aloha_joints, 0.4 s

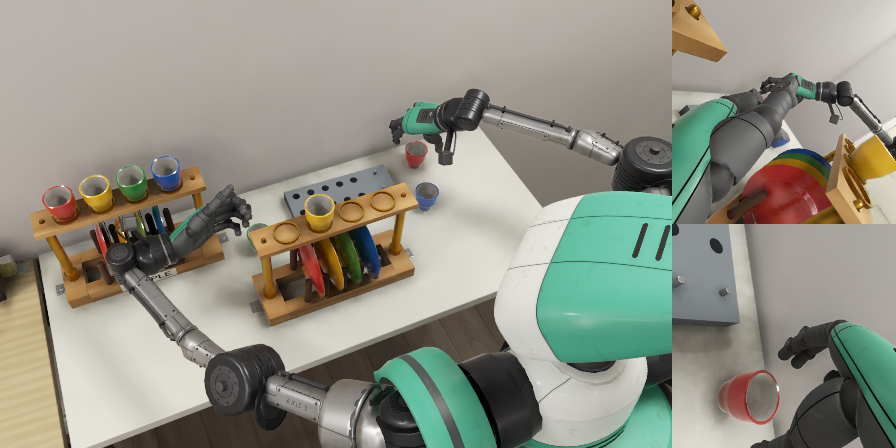R joints 93 33 -92 71 70 -46 -6, 700 -146 913, 26 -27 -93, 71 71 0, 79, tips 15 0 125, 24 94 126, 6 94 125, -10 41 66, -21 39 59. L joints 61 38 -21 35 129 -106 -2, 536 302 1015, -55 -83 0, -83 55 0, 0, tips 64 -95 80, 23 -80 105, 5 -84 111, -13 -78 106, -32 -69 91. Torso joints 236. Base. Camera -158 435 1946, 55 -25 -80, -39 -92 2
[1.063, 0.664, -0.372, 0.611, 2.255, -1.856, -0.035, 0.00, 0.064, -0.095, 0.080, 0.023, -0.080, 0.105, 0.005, -0.084, 0.111, -0.013, -0.078, 0.106, -0.032, -0.069, 0.091, 1.628, 0.574, -1.607, 1.235, 1.218, -0.797, -0.111, 0.83, 0.015, 0.000, 0.125, 0.024, 0.094, 0.126, 0.006, 0.094, 0.125, -0.010, 0.041, 0.066, -0.021, 0.039, 0.059, 0.236, 0.000, 0.000, 0.000]

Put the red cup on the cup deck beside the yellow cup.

[1.063, 0.663, -0.372, 0.610, 2.255, -1.856, -0.036, 0.00, 0.064, -0.095, 0.079, 0.023, -0.080, 0.105, 0.005, -0.084, 0.111, -0.013, -0.078, 0.106, -0.032, -0.069, 0.091, 1.622, 0.577, -1.608, 1.237, 1.206, -0.785, -0.105, 0.83, 0.015, -0.001, 0.125, 0.024, 0.094, 0.126, 0.006, 0.094, 0.125, -0.010, 0.041, 0.066, -0.021, 0.040, 0.059, 0.236, 0.000, 0.000, 0.000]
